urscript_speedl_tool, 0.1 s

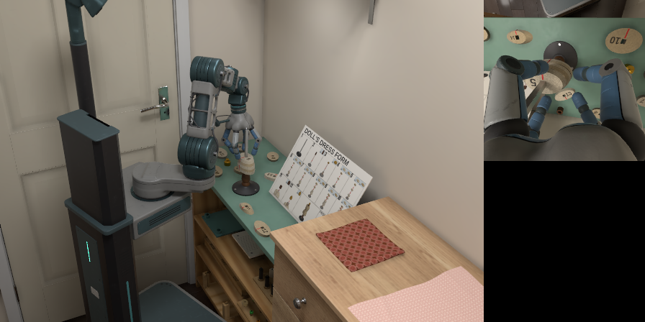R 4 1149 2049, 8 99 -15, 31 12 94, 61, tips 0 -47 156, 33 0 153, 0 33 153, -48 0 157. Base. Camera 1300, 0 50 86, 100 0 0

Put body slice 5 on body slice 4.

speedl(in_tool([0.086, 0.097, -0.041, -0.10, 0.09, -0.17]), a=5)
rq_move(113)
set_thumb([0.000, 0.000, 0.000])
set_index([0.018, 0.000, 0.004])
set_middle([0.000, 0.018, 0.004])
set_ring([0.018, 0.000, -0.004])
set_base([0.000, 0.000, 0.00])
